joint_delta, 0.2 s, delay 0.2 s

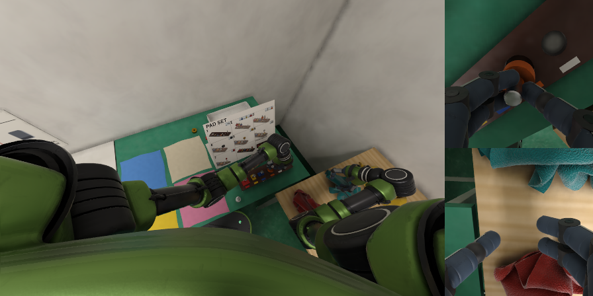R joints 56 9 105 43 -111 102, 372 -530 927, 0 0 -100, -78 -62 0, 34, tips 0 -26 145, 12 25 146, -12 25 146. L joints -49 26 73 28 -79 125, 428 -232 879, 2 10 -99, -23 -97 -10, 3, tips 0 10 145, 12 -8 146, -12 -12 147. Torso joints 673. Base. Head 8 62. Camera 97 6 1660, 46 7 -88, 14 -99 0

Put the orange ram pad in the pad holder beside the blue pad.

R500500499500500500501t500500500i500501500m500500500 L500497494501509495497t500485493i500511495m500515494 B500500500
